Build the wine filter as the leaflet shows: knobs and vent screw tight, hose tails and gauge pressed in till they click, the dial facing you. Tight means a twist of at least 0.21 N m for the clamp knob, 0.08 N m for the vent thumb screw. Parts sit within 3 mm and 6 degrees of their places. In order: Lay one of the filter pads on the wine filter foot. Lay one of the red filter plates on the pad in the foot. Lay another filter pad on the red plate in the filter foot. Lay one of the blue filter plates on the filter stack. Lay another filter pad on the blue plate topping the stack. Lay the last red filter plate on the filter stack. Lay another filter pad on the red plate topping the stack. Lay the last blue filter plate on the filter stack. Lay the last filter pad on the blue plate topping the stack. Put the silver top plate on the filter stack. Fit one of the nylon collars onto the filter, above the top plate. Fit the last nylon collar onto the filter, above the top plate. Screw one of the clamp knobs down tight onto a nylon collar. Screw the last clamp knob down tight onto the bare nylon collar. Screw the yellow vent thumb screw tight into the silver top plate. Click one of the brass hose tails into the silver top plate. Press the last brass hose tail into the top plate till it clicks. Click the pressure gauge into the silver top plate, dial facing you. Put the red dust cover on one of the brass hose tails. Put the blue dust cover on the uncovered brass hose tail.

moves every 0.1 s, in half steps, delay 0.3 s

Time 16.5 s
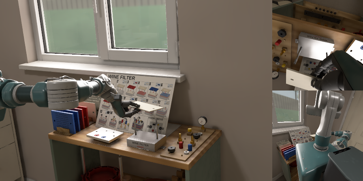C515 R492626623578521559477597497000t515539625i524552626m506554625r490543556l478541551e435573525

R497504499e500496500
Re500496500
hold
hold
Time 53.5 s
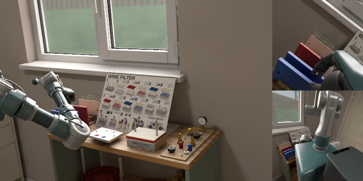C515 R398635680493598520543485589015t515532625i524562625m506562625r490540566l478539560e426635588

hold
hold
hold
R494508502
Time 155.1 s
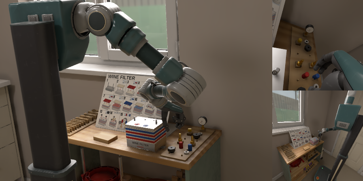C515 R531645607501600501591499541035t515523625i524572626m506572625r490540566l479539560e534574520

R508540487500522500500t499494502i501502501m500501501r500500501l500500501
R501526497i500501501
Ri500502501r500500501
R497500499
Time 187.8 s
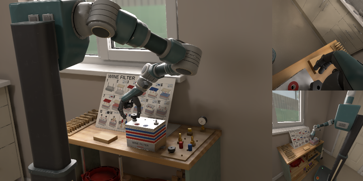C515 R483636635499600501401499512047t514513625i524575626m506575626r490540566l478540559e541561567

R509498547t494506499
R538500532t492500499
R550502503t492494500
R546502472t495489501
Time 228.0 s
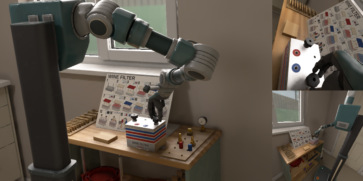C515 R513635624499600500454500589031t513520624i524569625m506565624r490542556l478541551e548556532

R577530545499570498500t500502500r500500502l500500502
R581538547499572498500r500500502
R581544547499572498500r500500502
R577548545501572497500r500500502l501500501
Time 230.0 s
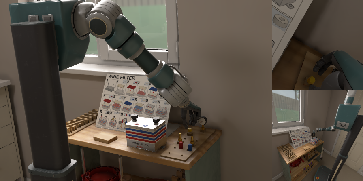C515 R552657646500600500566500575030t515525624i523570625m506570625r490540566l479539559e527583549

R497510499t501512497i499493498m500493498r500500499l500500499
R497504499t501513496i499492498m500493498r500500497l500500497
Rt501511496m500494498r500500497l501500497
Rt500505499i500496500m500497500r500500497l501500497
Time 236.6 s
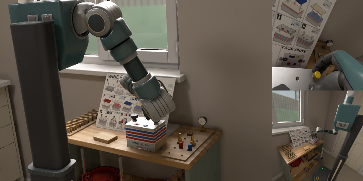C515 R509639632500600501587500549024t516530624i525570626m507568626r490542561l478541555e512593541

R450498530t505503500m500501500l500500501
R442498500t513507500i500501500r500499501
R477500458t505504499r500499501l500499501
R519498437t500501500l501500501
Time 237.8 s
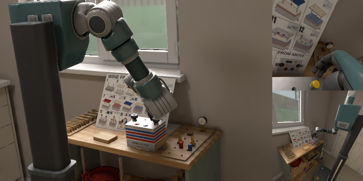C515 R511639639499600500587501549028t509522625i524565626m506564625r490540566l478539559e513592546

R546502460
R547502505m499493498e524486508
R517500544m500499500e507496543
R483498554
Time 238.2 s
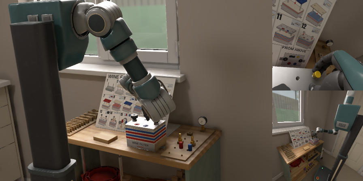C515 R509639632500600501587500549025t516529625i525570627m507568626r490540566l478539559e512593541

R450498530
R442498500t511508500
R476500456t504504499
R519498437t501501500
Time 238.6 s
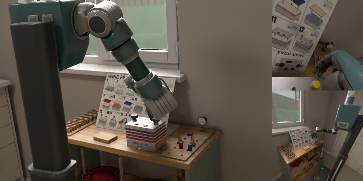C515 R511639639499600500587501549028t509522625i524565626m506565625r490540566l478539559e514592546

R547502462
R547502505t499499500m499492497
R517500544m500498499
R482498553e486504552
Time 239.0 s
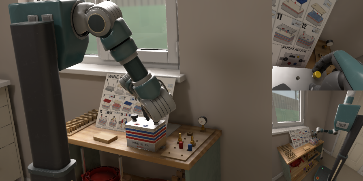C515 R509639632500600501587500549025t516529624i525570627m507568626r490540566l478539559e512593541

R452496532m500501501e479508533
R444498499t510508500e479512504
R476502456e501502461
R518498436t501501500e525490440
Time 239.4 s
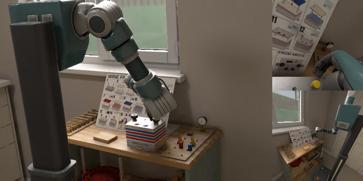C515 R511639639499600500587501549027t510523625i524565626m507564625r490540566l478539559e513592546

R547502462t499500500m499494498e531484463
R548502507t499499500m499492497
R517498544m500498499
R484498551m500501500
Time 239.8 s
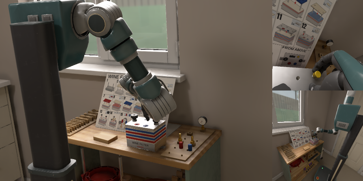C515 R508639632500600501587500549026t516529624i525571627m507568626r490540566l478539559e513593541

R468498528t505503500
R471498500t510508500
R486500478
R501498476t500501500
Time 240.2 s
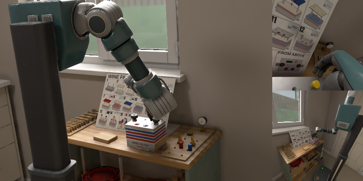C515 R511639639499600500587501549028t510522625i524565626m506565625r490540566l478539559e513592546

R505498485
hold
hold
hold
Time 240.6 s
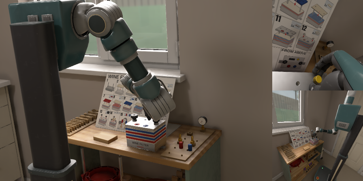C515 R509640636500600500587500549022t516529625i524565626m506566625r490540566l478539559e512593544

hold
R487496506
R477496513
R470496513
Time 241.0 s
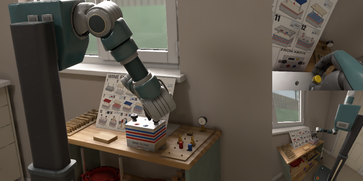C515 R509639636500600500587500549022t515529625i524565626m506566625r490540566l478539559e512593544

R477498501
R501500468m500497500e515494476
R528500444m499496499
R545502463497502499500m498492498
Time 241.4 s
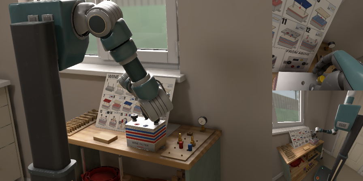C515 R505639638500600500587500549023t515529625i524565626m507568626r490540566l478539559e510594546

R545502506m499492497
R517500544m500499500
R482500553
R453498531m500502501
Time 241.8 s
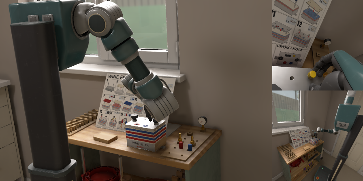C515 R512639632500600500588500548022t515528625i524566626m506565625r490540566l478539559e514592540

R446498497t509508499
R478500455t503503499e506500462
R519498437t500501500e531486441
R546502460t499499500m499494498e534482464
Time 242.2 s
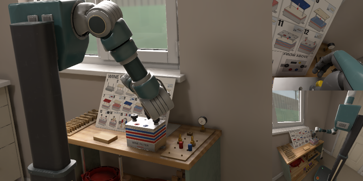C515 R507639640500600500588500548023t514527625i524565626m506565625r490540566l478539559e511593548

R547502505m500493497
R517498544m500498499
R480498554
R450498530t505503500m500501501
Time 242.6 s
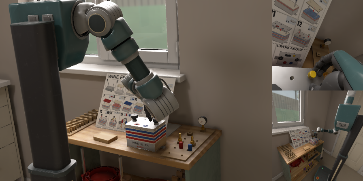C515 R512639632500600500588500548023t515528624i524567626m506566625r490540566l478539559e514592540

R444498499t510508500
R478500455t503503500
R519498437t500501500
R547502462m499494498e536482464
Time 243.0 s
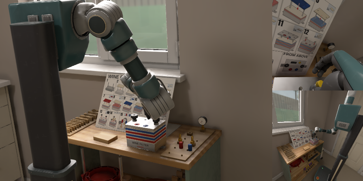C515 R507639639500600500588500548023t514527624i524565626m506565625r490540566l478539559e511593548

R547502505m499492497
R519500543i499496499m500498499
R482500553i500499500
R452498532m500501501
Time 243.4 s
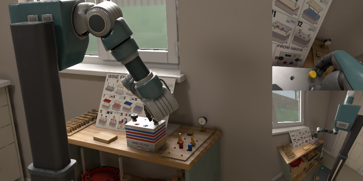C515 R512639632500600500588500548023t515529624i524567626m507566625r490540566l478539559e514592540

R443498501t511507500
R476500456t504503500
R519498435t500501500e530488440
R549502461t499500500e536482464
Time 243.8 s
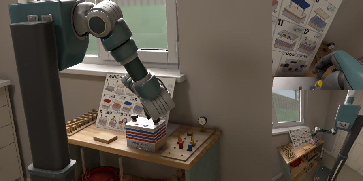C515 R507639639500600500588500548023t514527625i524565626m506565625r490540566l478539559e512593548

R547502505i499498499m499492497e523488506
R517500544i499497499m500498499
R482498553
R450498530
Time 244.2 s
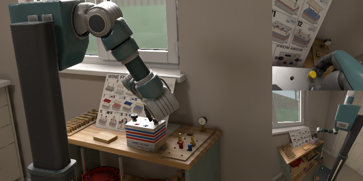C515 R512639632500600500588500548023t515529625i524566626m506566626r490540566l478539559e515592540

R444498499t510508499
R478500455t503503499
R519498437t500501500
R547502462t499499500
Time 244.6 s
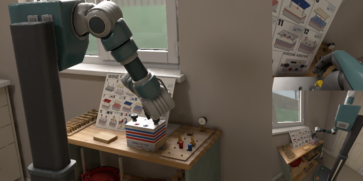C515 R507639639500600500588500548023t514527625i524565625m506565625r490540566l478539559e512593548

R547502505m499492498e523486506
R517500544m500499499e505496540
R482500553m500501500
R450498530
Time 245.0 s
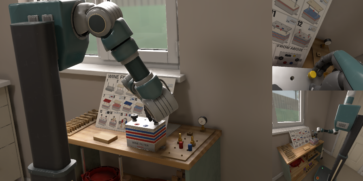C515 R512639632500600500588500548023t515528624i524566626m507566625r490540566l478539559e514592540

R445498500t510508500
R476500456t503504500
R518498436t500501500
R549502461m498495499
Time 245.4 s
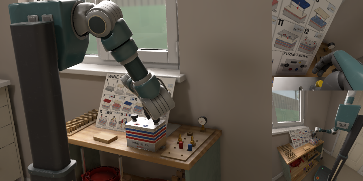C515 R507639639500600500588500548024t514527624i524565625m507566625r490540566l478539559e512593548

R548502504m498491498e525486505
R519500543m500497499
R485498553
R467498529m500501500
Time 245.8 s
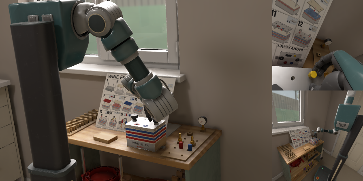C515 R512640632500600500588500548023t515529624i524566626m506566626r490540566l478539559e514592540

R466498503t513506501
R487500480t507506500
R501500476t501501500
R506498484
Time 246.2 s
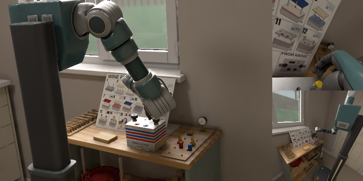C515 R509639639500600500588500548024t513526624i524565625m506565625r490540566l478539559e513593547

hold
hold
hold
hold
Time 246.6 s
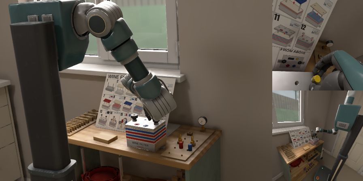C515 R509640635500600500588500548022t516529625i524565625m506565625r490540566l478539559e513593544

R496498498500474500500t499499500i500501500m500501500
R497498499500446500500e554468469
R501498497500436500500
R499496498500440500500
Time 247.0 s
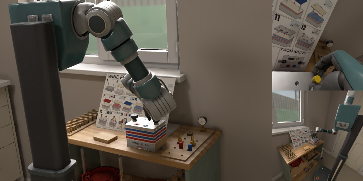C515 R509640636500600500587500550022t516528625i524565625m506565625r490540566l478539559e513593544

R497496499502462499500
hold
R494500499501498502500
R497500499
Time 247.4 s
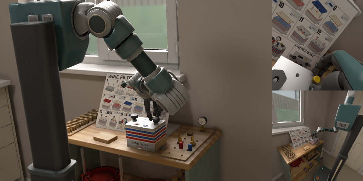C515 R509639635500600499558501581024t515528625i524566625m506566625r490540566l478539559e524586538

R499498498500500500500
Rt500503500i500497500m500498500
R501500497500498500500t500506500i500495500m500492500
R501500494i500495500m500496500
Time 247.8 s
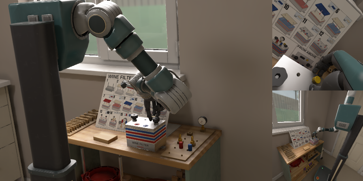C515 R509639635500600500556500583024t515528625i524566625m506566625r490540566l478539559e525585537

Rt500505500i500495500m500495500
R499498498500504500500t500502500i500499500m500499500
R497500499500508500500t502518493i499492497m500492496r500500499l501500499
R497500499500514500500t504534484i497485493m499485492r500500497l501500497
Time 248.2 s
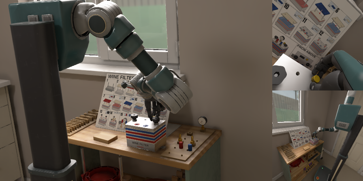C515 R509639635499600500555501583014t515532625i524561625m506561625r490540566l478539559e526584537

R497498499500526500500t506542475i496480490m499480488
R499498498500536500500m499480489r500500497l501500497e473520518
R502498499499542498500t507540476i498479490m500479489r500500497l501501498
R501498497499546498500i499477490l501501498
